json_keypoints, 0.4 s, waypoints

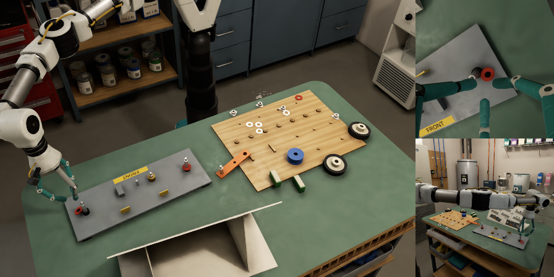R 545 -680 98, 9 13 -99, -84 -52 -15, 27, tips 0 -20 199, 17 10 200, -17 10 199. Base. Camera 1349 -593 1066, -62 28 -73, 44 90 -2
{"arm": {"points": [534.1, -695.8, 216.7, 565.0, -668.0, 101.7, 525.5, -692.2, 94.8], "thumb": [0.0, -19.9, 199.1], "index": [17.2, 9.7, 199.7], "middle": [-17.1, 9.9, 199.4]}, "base": [0.0, 0.0, 0.000]}

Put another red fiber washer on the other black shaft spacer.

{"arm": {"points": [520.0, -722.1, 186.1, 564.0, -689.5, 76.9, 519.5, -694.1, 67.2], "thumb": [0.0, -20.1, 199.2], "index": [16.9, 9.4, 199.7], "middle": [-16.6, 9.5, 199.7]}, "base": [-0.1, 0.1, 0.000]}
